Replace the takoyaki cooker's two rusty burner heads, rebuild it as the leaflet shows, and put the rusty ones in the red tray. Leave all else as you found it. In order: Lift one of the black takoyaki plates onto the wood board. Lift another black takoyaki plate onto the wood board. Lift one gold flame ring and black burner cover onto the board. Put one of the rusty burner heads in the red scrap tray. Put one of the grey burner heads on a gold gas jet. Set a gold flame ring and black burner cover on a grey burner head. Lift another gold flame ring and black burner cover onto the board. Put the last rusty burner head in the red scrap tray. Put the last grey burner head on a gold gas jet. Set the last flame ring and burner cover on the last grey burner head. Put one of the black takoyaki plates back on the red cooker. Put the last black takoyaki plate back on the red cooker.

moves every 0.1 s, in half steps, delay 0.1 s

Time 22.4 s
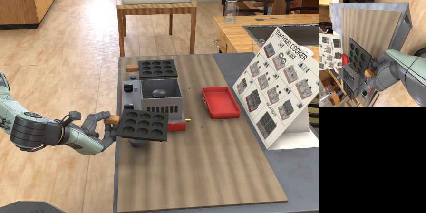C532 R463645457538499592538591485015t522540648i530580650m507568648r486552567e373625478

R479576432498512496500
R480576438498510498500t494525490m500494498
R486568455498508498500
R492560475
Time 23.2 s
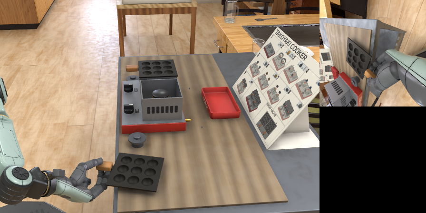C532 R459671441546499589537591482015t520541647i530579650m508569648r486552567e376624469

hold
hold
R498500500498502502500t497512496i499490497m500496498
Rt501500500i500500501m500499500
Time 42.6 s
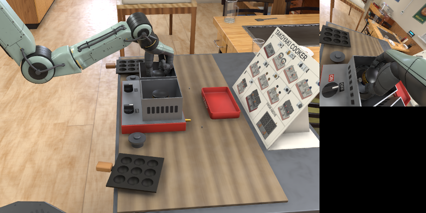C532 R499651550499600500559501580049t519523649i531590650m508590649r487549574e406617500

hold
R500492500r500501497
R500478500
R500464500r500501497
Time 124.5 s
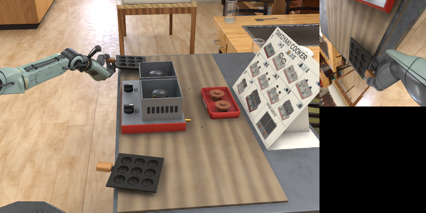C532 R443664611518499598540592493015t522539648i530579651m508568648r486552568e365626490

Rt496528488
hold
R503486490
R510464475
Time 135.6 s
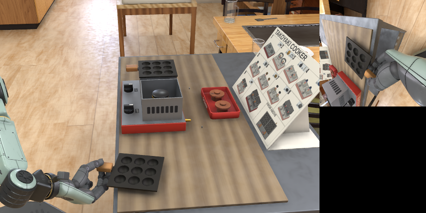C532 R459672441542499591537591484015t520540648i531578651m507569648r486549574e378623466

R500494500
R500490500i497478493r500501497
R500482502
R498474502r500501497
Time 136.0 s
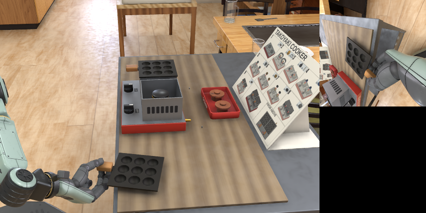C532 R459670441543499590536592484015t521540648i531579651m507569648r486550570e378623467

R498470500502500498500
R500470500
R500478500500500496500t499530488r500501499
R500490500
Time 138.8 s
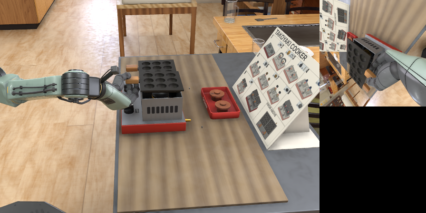C532 R476635507525497597539592493015t520540648i530579651m507569648r486552567e368626488

hold
hold
R500510500500500500500
R500522500500498504500
R500524500t495528489
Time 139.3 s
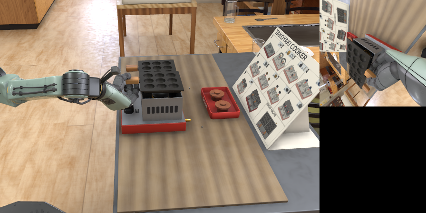C532 R476636507525498597538592492015t520540648i530578651m507569648r486552567e368626488

R500520500
R498516500
R498514500
hold
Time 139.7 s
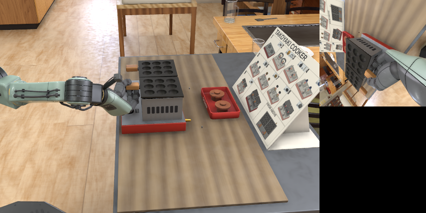C532 R476641507524498597536593493015t520540648i530578651m507569648r486552567e368626487

hold
hold
R500500498500500502500t497514496i499489497m500496499
Rt501500500i500499500m500499500
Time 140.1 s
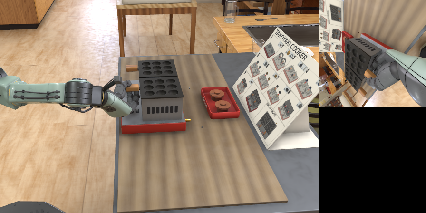C532 R476642507524498597537593493014t519540648i531578651m507569649r486552567e368626487

Rt500499500i500501500m500501500
hold
Rt499500499i500500499m500501499
R498500498t499499500i500501500
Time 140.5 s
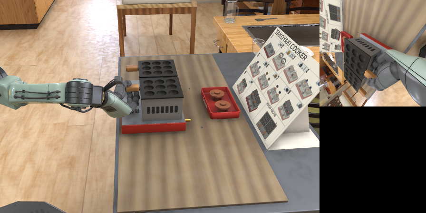C532 R476642507524498597536593493019t520538649i531580651m507571649r486552567e369626487

Rt499495500i499504500m500505500r500500501
R500500496t500490500i499506499m500511500r500498505
R497500488t500491500i500505499m500512501r500497508
R494500478i501501499r500497508
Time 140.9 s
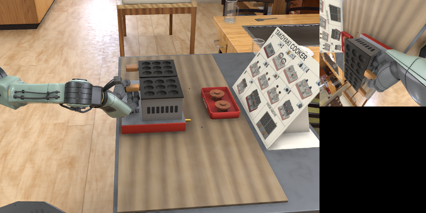C532 R476642507524498597536593493028t519533649i530584651m507577649r486551569e369626487

R491500465m501503501r500499506
R488502457r500500504
R490500461i500499500
R493500469
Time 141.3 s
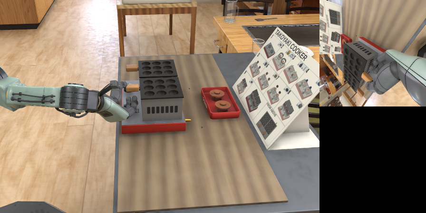C532 R474643499524498597536593493038t519528649i531585650m508585650r486548578e369626486

R496500484t501500500r500500501
R500500496
hold
hold
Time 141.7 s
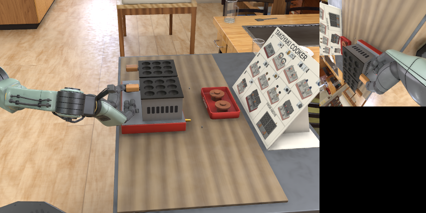C532 R473643495524498597536593493038t519528649i531584650m508585650r486548580e371626485

R490488479500504500500t500496500i500504500m500503500
R478478458500510500500t500493500i500507500m500507500
R473472446500512500500t500490500i500510500m500510500
R470468443500512500500t500489500i500510500m500511500
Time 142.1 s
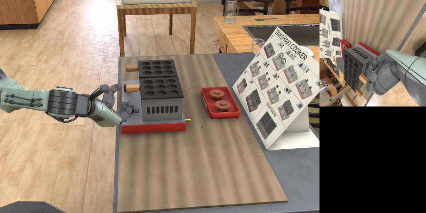C532 R471640490528498596536593492045t519524649i531588650m508588650r486548580e369626486

R470466439500512500500t500489500i500510500m500511500
R472468440500512500500t500490500i500510500m500510500
R475472450500510500500
R480478462500508498500
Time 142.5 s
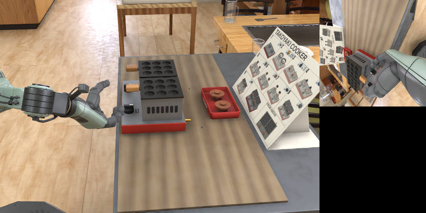C532 R465633477537499593534593488072t519511649i531601650m509602650r486548580e368626486

R490488479
hold
hold
hold
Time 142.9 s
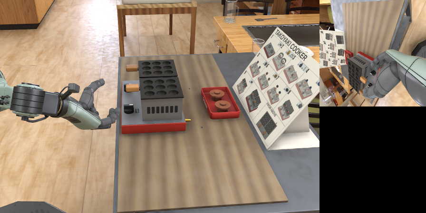C532 R463630472541498591535593486078t519508649i531605650m509605650r486548580e368626485

hold
hold
hold
hold
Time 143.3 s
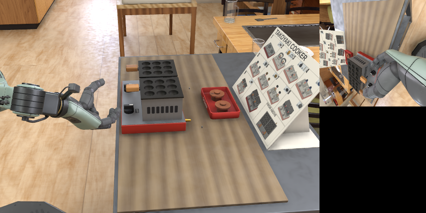C532 R463630472540498591535593486078t519508649i531605650m509605650r486548580e368626485

hold
hold
hold
hold
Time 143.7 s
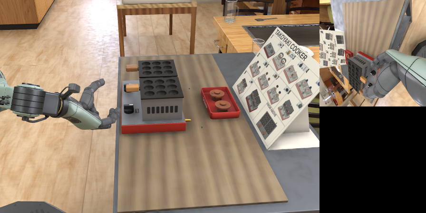C532 R463630472540498591535593486078t519508649i531605650m509605650r486548580e368626485

done
